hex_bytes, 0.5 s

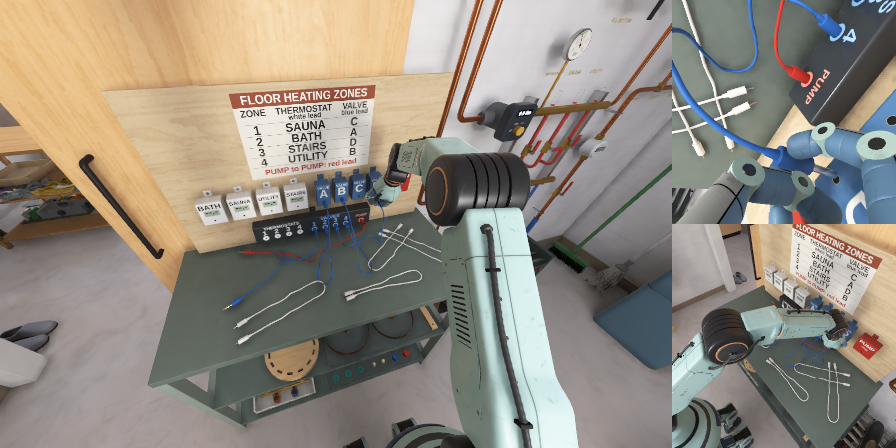R 165 515 690, -11 93 35, -27 -37 89, 21, tips 0 28 100, 13 4 134, -13 4 134. Base. Camera 685, 0 66 75, 100 0 0

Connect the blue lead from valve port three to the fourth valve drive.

78A8848478078107D6F5D8008008008008008008008008008007FC800
